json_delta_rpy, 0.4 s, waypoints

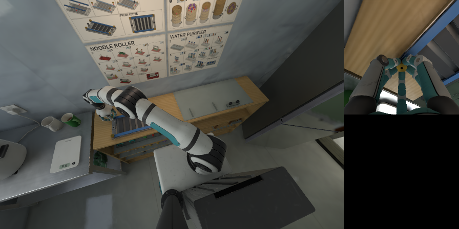R 567 493 846, 0 0 -100, -97 25 0, 20, tips 0 -18 146, 17 -6 146, 11 15 146, -10 15 146, -17 -5 146. Base. Camera 7 170 1631, 49 -15 -86, -30 -96 0

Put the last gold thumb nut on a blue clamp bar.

{"arm": {"position": {"x": 0.0, "y": 0.4, "z": -0.4}, "rotation": {"roll": -0.1, "pitch": 0.0, "yaw": -48.2}, "grip": 0.03, "thumb": {"thumb_x": -1.0, "thumb_y": 13.1, "thumb_z": -7.1}, "index": {"index_x": -15.9, "index_y": 4.8, "index_z": -9.1}, "middle": {"middle_x": -12.1, "middle_y": -13.2, "middle_z": -10.0}, "ring": {"ring_x": 10.6, "ring_y": -15.2, "ring_z": -10.5}, "little": {"little_x": 18.9, "little_y": 3.0, "little_z": -11.0}}, "base": {"forward": 0.0, "left": -0.1, "turn_left": 0.0}}
